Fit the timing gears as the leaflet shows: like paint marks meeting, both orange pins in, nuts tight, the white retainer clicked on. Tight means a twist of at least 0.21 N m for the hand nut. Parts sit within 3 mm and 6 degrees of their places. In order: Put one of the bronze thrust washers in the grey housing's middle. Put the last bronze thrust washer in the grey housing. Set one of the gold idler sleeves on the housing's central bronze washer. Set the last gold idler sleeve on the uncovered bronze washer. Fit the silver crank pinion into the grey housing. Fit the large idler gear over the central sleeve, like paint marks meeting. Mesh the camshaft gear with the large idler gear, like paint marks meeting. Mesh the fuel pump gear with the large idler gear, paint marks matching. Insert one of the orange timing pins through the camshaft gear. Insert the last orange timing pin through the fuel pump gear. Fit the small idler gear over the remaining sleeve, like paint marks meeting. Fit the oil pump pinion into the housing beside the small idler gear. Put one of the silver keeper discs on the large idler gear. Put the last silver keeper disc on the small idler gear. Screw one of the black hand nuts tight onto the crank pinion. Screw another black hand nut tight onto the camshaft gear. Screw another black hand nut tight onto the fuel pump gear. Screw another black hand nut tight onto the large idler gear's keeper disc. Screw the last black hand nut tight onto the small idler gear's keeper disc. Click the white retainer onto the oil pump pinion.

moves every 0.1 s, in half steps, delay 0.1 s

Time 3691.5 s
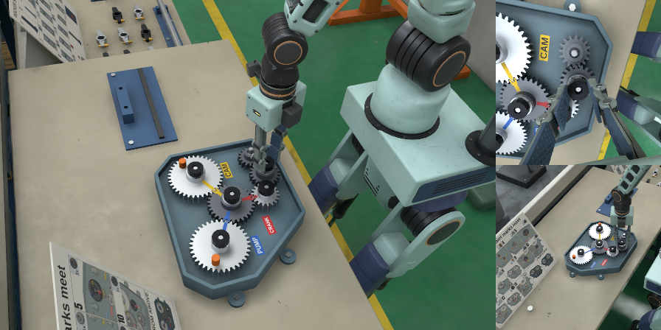C549 R524679410500600500572500570031e570535416

R500500500500500500509
hold
hold
hold
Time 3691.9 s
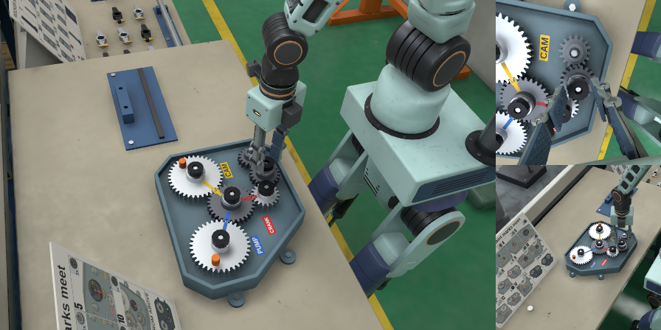C549 R524679410500600500572500570040e570535416

hold
hold
hold
R500500500500500500478
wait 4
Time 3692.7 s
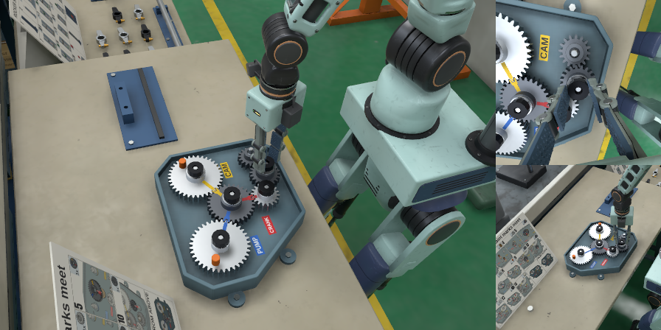C549 R524679410500600500572500570032e570535416

hold
hold
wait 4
R500500500500500500515
R500500500500500500509
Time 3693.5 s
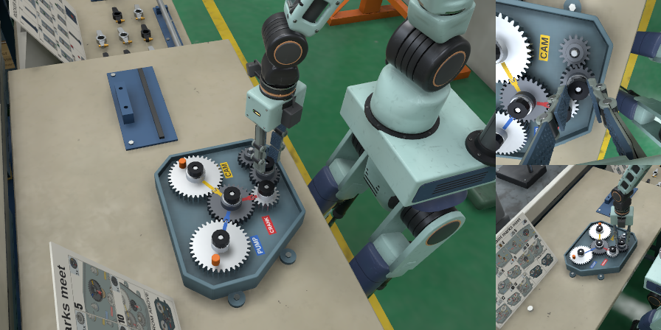C549 R524679410500600500572500570031e570535416

hold
hold
hold
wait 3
R500500500500500500478
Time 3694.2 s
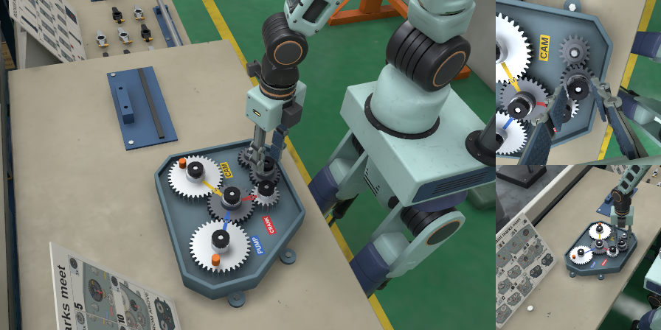C549 R524679410500600500572500570040e570535416

hold
hold
hold
hold
